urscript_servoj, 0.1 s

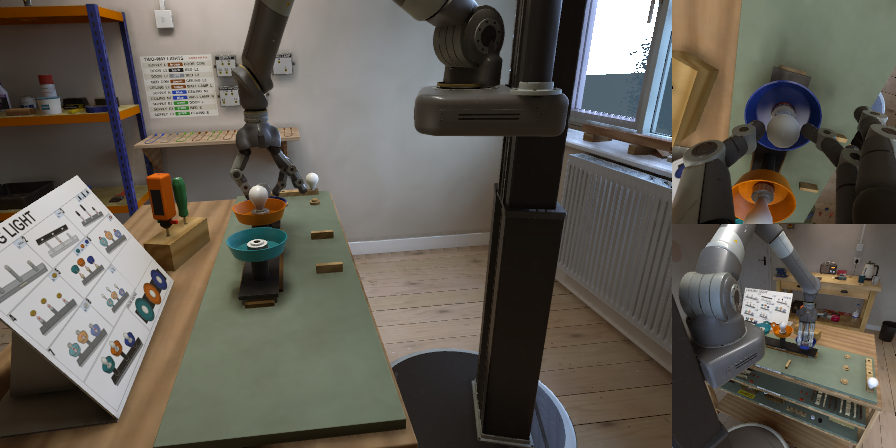R joints -37 53 -42 111 44 47 97, 561 22 151, 0 0 -100, -86 -50 0, 48, tips 0 -38 176, 30 99 174, 0 34 179, -30 101 174. Torso joints 892. Base. Camera 124 1091 476, 21 -91 -35, -98 -21 -3
servoj([-0.6439, 0.9173, -0.7379, 1.9359, 0.7664, 0.8133, 1.6888])
rq_move(174)
set_thumb([0.000, -0.038, 0.176])
set_index([0.030, 0.099, 0.174])
set_middle([0.000, 0.034, 0.179])
set_ring([-0.030, 0.101, 0.174])
set_torso([0.892])
set_base([0.000, 0.000, 0.0000])

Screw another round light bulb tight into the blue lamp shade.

servoj([-0.5587, 0.8639, -0.6283, 1.9340, 0.6601, 0.7365, 1.3267])
rq_move(169)
set_thumb([0.000, -0.039, 0.176])
set_index([0.030, 0.118, 0.163])
set_middle([0.000, 0.036, 0.178])
set_ring([-0.030, 0.117, 0.164])
set_base([0.000, 0.000, -0.0005])
